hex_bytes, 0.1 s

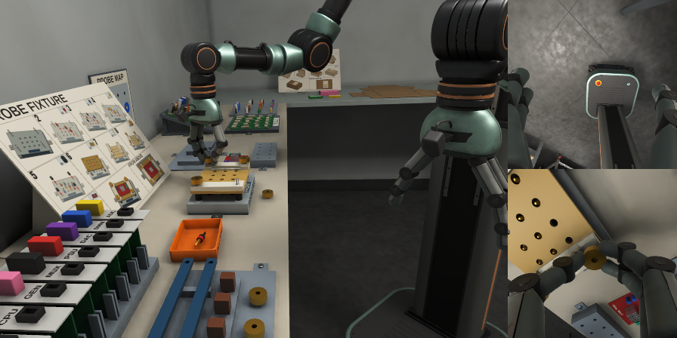R -124 266 824, 0 100 0, -79 0 62, 14, tips 0 -16 144, 12 15 145, -12 16 145. L 250 234 423, 0 100 0, -61 0 79, 126, tips 0 75 145, 12 -74 147, -12 -74 147. Base. Camera 348, -2 35 94, 100 5 0

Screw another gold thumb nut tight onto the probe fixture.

8067FF8007FE7FFAACFEC800800800800800800800800800800800800800800800000800800800800800800800800800800800800
